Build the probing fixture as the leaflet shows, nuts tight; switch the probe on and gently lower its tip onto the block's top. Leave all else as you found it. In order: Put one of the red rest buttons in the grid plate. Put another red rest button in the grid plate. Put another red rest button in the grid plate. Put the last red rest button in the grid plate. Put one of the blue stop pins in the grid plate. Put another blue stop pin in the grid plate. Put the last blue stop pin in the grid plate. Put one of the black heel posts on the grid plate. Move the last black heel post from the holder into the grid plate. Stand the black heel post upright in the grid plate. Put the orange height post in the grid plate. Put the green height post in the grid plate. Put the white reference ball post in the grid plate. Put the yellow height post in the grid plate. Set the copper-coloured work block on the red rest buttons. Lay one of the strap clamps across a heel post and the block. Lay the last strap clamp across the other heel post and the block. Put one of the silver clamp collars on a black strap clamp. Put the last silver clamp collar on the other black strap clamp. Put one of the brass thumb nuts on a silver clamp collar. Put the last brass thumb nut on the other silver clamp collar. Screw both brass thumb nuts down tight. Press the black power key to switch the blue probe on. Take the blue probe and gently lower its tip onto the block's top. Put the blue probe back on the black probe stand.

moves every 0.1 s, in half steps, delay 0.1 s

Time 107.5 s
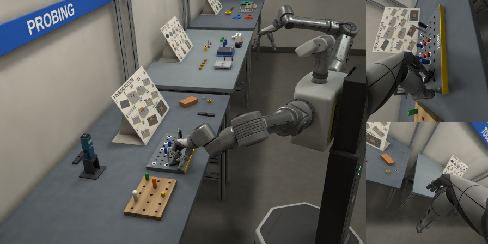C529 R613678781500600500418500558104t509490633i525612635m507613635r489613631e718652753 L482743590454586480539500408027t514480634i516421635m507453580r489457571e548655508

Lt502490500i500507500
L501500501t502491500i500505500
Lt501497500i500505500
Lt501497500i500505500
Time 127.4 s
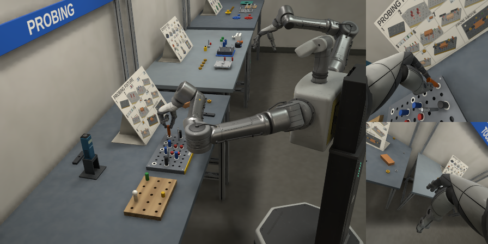C529 R613678781500600500418500558104t509490633i525612635m507613635r489613631e718652753 L470731654500600499597500477004t516464634i518437636m507452568r489453560e508692560

L500504497
L500508497
L501512499
L501512499t502493498i501508497
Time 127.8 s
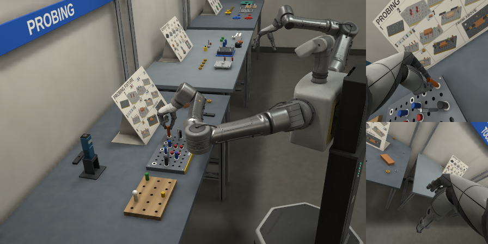C529 R613678781500600500418500558104t509490633i525612635m507613635r489613631e718652753 L470733654500600499597500477004t516464634i518437636m507452568r489453560e508693560

L501510499t501498499i500503499
L501506499t500501500i500499500
hold
Li500499500
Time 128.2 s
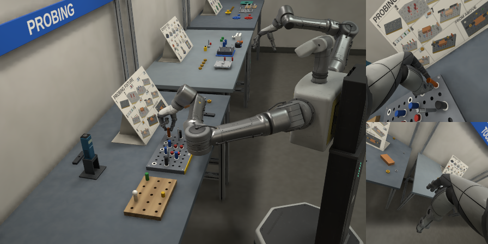C529 R613678781500600500418500558104t509490633i525612635m507613635r489613631e718652753 L470734654500600499597500477006t516466634i518436636m507452568r489453560e508694560

Lt500501500i500499500
Lt500503500i500497500
Lt500504500i500497500
Lt500502500m500500501
Li499497500m500501505r500502505
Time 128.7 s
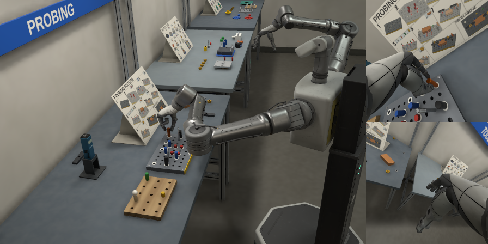C529 R613678781500600500418500558104t509490633i525612635m507613635r489613631e718652753 L470734654500600499597500477011t515469634i518433636m507452568r489453560e508694560

Lt500499500i499498500m499501506r500503507
L501496496t500500501i499498500m499501508r500503507
L501480496t499503500i499497500r500501506
L500462492m500499504e499474499
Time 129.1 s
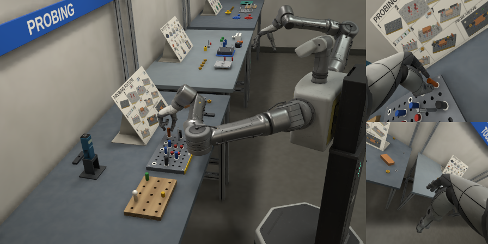C529 R613678781500600500418500558104t509490633i525612635m507613635r489613631e718652753 L470733654500600499597500477012t515469635i517429636m507453576r489456568e508694560

L493458464m500500502r500500503
L485462430m500500502
L481472407m500500502
L478480396m500500502
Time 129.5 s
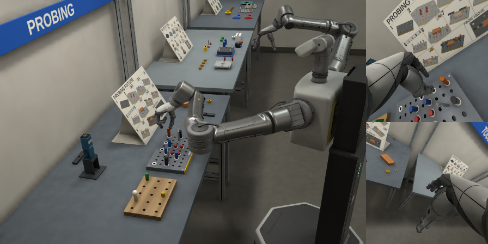C529 R613678781500600500418500558104t509490633i525612635m507613635r489613631e718653753 L467725641500600499597500477015t515472634i516428636m507453579r489456571e511687548

L478486393
L478490393
L478494393e550456421
L476496395
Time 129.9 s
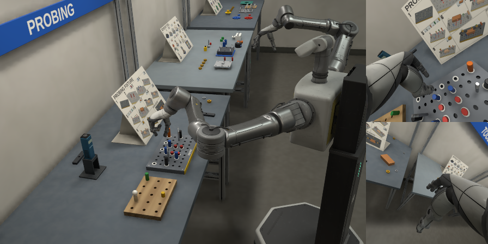C529 R613678781500600500418500558104t509490633i525612635m507613635r489613631e718652753 L462723618500600500597500477015t515472634i516428636m507453580r489456571e521678529

L476496395
L479498395
L479502395
L478506393
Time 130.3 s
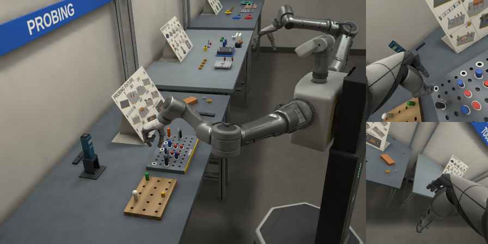C529 R613678781500600500418500558104t509490633i525612635m507613635r489613631e718652753 L457723598500600500597500477015t515472634i516428636m507453580r489456571e531671518

L478508393
L479512398
L481520407
L483526420
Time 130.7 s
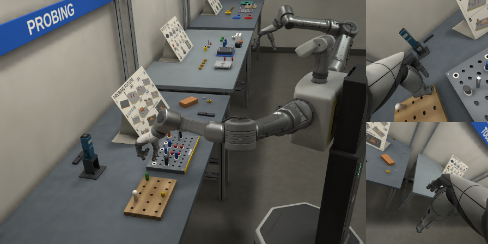C529 R613677781500600500418500558104t509490633i525612635m507613635r489613631e718652753 L452726575500600500597500477015t515472634i516428636m507453580r489456571e542661511

L491532451
L498532482
L501522496
hold
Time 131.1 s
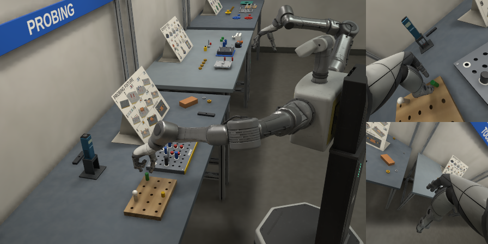C529 R613677781500600500418500558104t509490633i525612635m507613635r489613631e718652753 L450733566500600500597500477015t515472634i516428636m507453580r489456571e544659509

hold
hold
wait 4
L501498501
hold
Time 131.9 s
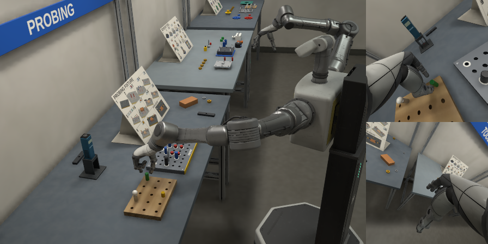C529 R613677781500600500418500558104t509490633i525612635m507613635r489613631e718652753 L450734567500600499597500477015t515472634i516428636m507453580r489456571e544660509

hold
hold
L504506501
L504514501
L501518501
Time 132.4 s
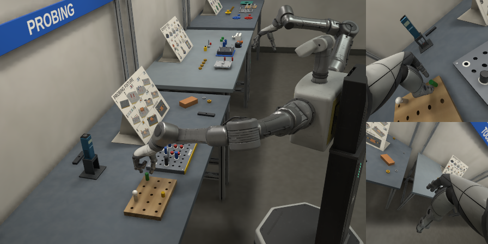C529 R613677781500600500418500558104t509490633i525612635m507613635r489613631e718652753 L450735567500600500597500477015t515472634i516428636m507453580r489456571e544660509

L501516501t500499500i500503499
L503510500t501495500i501507499
L503504500t501492500i500506500
Lt501496500
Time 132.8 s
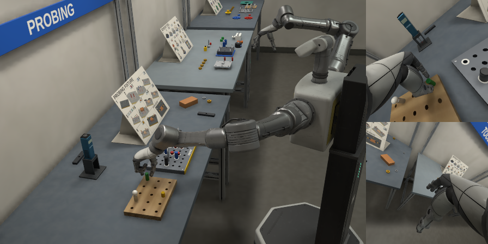C529 R613677781500600500418500558104t509490633i525612635m507613635r489613631e718652753 L450738567500600499597500477009t516468634i517433635m507453580r489456571e543661509

Lt501496500i500504500
L501498499t500497500
Lt500497499i501504499
Lt500493498i501508498m500500498r500500498
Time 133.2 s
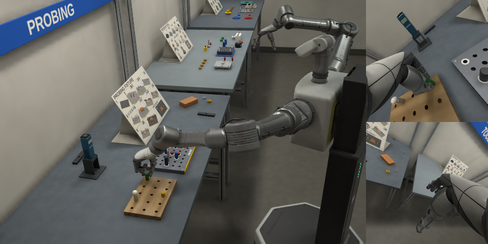C529 R613677781500600500418500558104t509490633i525612635m507613635r489613631e718652753 L450738567500600499597500477005t516465634i517435636m507453580r489456571e543662509

Lt501490497i502511496m500500496r500500497
L503496500t501490497r500500497
L503484500t501489497i502511497m500500497r500500497
L503472503t501489497i501510497m500500497r500500497
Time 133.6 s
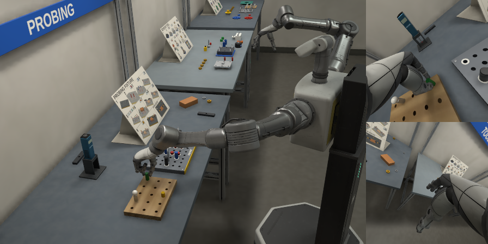C529 R613678781500600500418500558104t509490633i525612635m507613635r489613631e718652753 L450737567500600500597500477003t516464634i518437635m507453576r489456568e543661509

L507458519t501489497m500500497r500500497
L511452542t501489497m500500497r500500497
L518460570t501489497m500500497r500499497
L523472594
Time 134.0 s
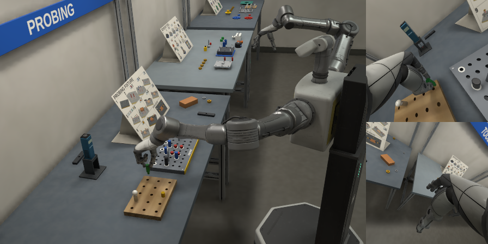C529 R613677781500600500418500558104t509490633i525612635m507613635r489613631e718652753 L452728576500600500597500477003t516464634i517437635m507453572r489456564e542662510

L525482601t501489497m500500497r500499497
L525488604e448544537
L525490604t501489497m500500497r500499498
L526494605
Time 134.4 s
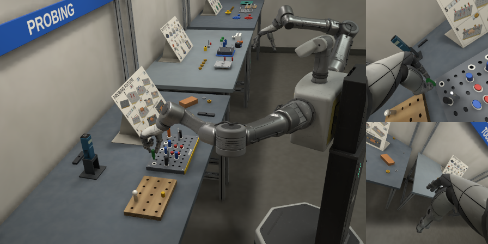C529 R613678781500600500418500558104t509490633i525612635m507613635r489613631e718652753 L458726599500600499597500477003t516464634i517437635m507452569r489455561e531671518

L525498604t501489497m500499498r499498499
L525502604
L526506602
L526510602
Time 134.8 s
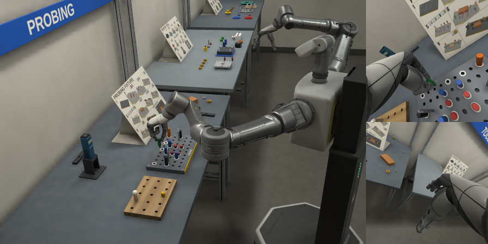C529 R613678781500600500418500558104t509490633i525612635m507613635r489613631e718652753 L463726622500600499597500477004t516464634i517437635m507451568r488453560e519682532

L523514594e456536579
L519522580
L515528549
L508530521
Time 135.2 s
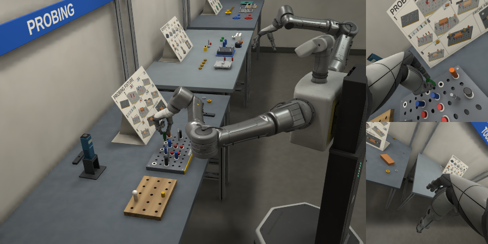C529 R613678781500600500418500558104t509490633i525612635m507613635r489613631e718652753 L467731639500600499597500477004t516464634i517437635m507451568r488453560e512689546

L503520506
hold
hold
hold
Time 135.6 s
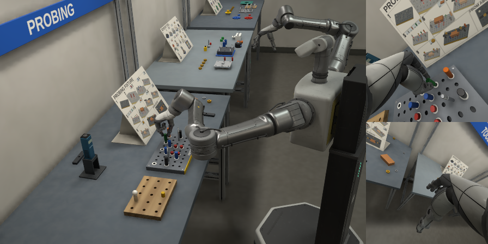C529 R613678781500600500418500558104t509490633i525612635m507613635r489613631e718652753 L467734640500600499597500477004t516464634i517437635m507451568r488453560e512691547

hold
hold
hold
L501498496
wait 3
L499500499
L497500500
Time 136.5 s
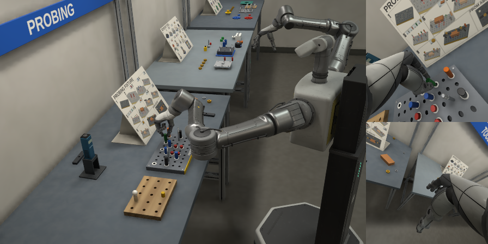C529 R613678781500600500418500558104t509490633i525612635m507613635r489613631e718652753 L467734640500600499597500477004t516464634i517437635m507451568r488453560e512691546

L500502500
L501502499
L501504499
L501506499
